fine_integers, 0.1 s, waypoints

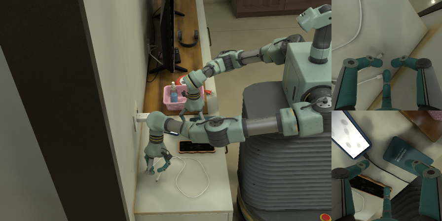R 476 -188 60, -3 2 -100, -100 -5 3, 90, tips 0 -52 147, 46 27 147, -46 27 147. L 662 126 54, 11 29 -95, 33 89 31, 22, tips 0 19 132, 16 -9 133, -16 -9 132. Base. Camera 507 1217 1280, 6 -77 -63, -100 -2 -7
47616,-18790,6019,22726,-21560,-497,9049,0,-5201,14654,4642,2722,14666,-4648,2731,14716,66211,12554,5394,5459,29954,4743,2161,0,1903,13234,1614,-930,13271,-1623,-940,13234,0,0,0

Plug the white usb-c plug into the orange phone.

48901,-12950,6256,22961,-21254,-592,8973,0,-5170,14583,4560,2832,14749,-4608,2813,14741,66193,12537,5376,5464,29954,4741,2185,0,1921,13247,1607,-940,13209,-1642,-962,13250,17,-18,1
